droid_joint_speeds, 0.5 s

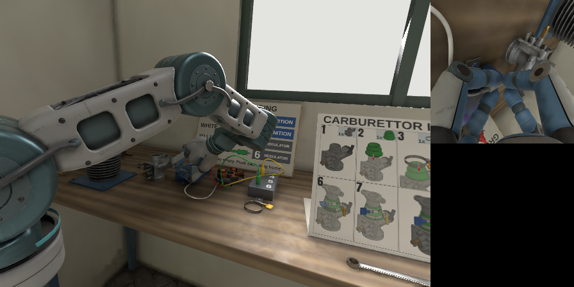R joints 51 -35 61 64 -75 37 -23, 632 26 57, 3 79 -61, 39 55 74, 14, tips 0 -17 155, 13 0 154, 0 15 154, -19 0 155. Torso joints 533. Base. Camera 119 -434 316, 81 53 -25, 55 -83 4

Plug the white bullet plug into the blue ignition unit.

[0.01, -0.01, -0.01, 0.01, 0.00, 0.00, 0.00, 0.97, 0.000, 0.014, -0.003, -0.012, 0.000, -0.002, 0.000, -0.013, -0.002, 0.016, 0.000, -0.006, 0.000, 0.000, 0.000, 0.000]
